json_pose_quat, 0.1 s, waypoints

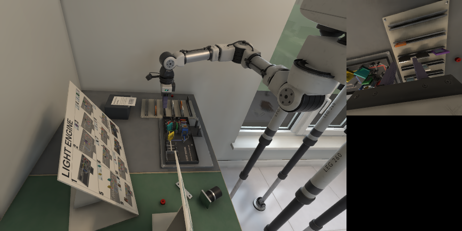R 666 -301 877, 0 0 -100, -1 -100 0, 44. Base. Camera 751 476 1389, -14 -79 -60, -99 10 10
{"arm": {"position": [0.666, -0.301, 0.877], "rotation": [0.001, -1.000, 0.004, 0.002], "gripper": 0.044}, "base": [0.000, 0.000, 0.000]}

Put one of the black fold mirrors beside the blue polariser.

{"arm": {"position": [0.666, -0.301, 0.874], "rotation": [-0.001, -1.000, 0.004, 0.001], "gripper": 0.045}, "base": [0.000, 0.000, 0.001]}
